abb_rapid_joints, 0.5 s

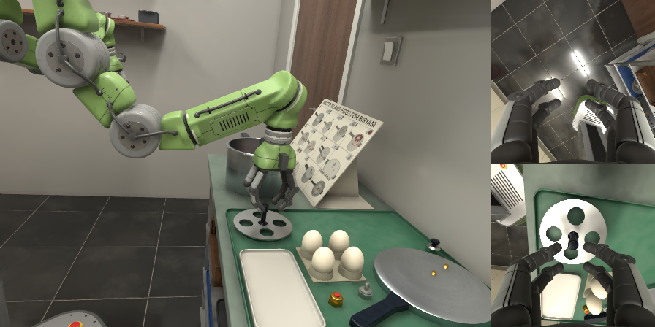R joints 40 4 24 87 114 155 102, 401 -463 80, 0 0 -100, 88 -47 0, 32, tips 18 -24 146, 18 24 146, -18 24 146, -18 -24 147. L joints 33 -17 80 57 132 136 -154, 464 436 193, 19 7 -98, 33 -94 0, 40, tips 18 28 147, 18 -28 146, -18 -28 146, -18 28 146. Torso joints 786. Base. Camera -147 -869 409, 70 63 -33, 69 -72 10
T_ROB_R: MoveAbsJ [39.7,4.3,24.3,86.8,113.9,155.0,102.4], vmax, fine, tool0;
T_ROB_R: g_MoveTo 31.7;
T_ROB_R: Set_thumb [18.4,-24.2,146.4];
T_ROB_R: Set_index [18.4,23.5,146.5];
T_ROB_R: Set_middle [-18.4,24.2,146.4];
T_ROB_R: Set_ring [-18.4,-24.2,146.6];
T_ROB_L: MoveAbsJ [33.4,-17.4,79.5,56.7,131.5,136.3,-154.1], vmax, fine, tool0;
T_ROB_L: g_MoveTo 39.8;
T_ROB_L: Set_thumb [18.4,27.9,146.6];
T_ROB_L: Set_index [18.4,-27.9,146.5];
T_ROB_L: Set_middle [-18.4,-27.9,146.5];
T_ROB_L: Set_ring [-18.4,27.9,146.5];
Set_torso [786.0];
Set_base [0.0,0.0,0.0];

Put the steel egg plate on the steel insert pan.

T_ROB_R: MoveAbsJ [39.6,6.3,17.7,88.3,120.7,147.0,109.2], vmax, fine, tool0;
T_ROB_R: Set_thumb [18.4,-24.8,146.4];
T_ROB_R: Set_middle [-18.4,24.3,146.4];
T_ROB_R: Set_ring [-18.4,-24.0,146.5];
T_ROB_L: g_MoveTo 40.2;
T_ROB_L: Set_thumb [18.4,28.1,146.7];
T_ROB_L: Set_index [18.4,-28.2,146.5];
T_ROB_L: Set_middle [-18.4,-28.2,146.5];
T_ROB_L: Set_ring [-18.4,28.2,146.5];
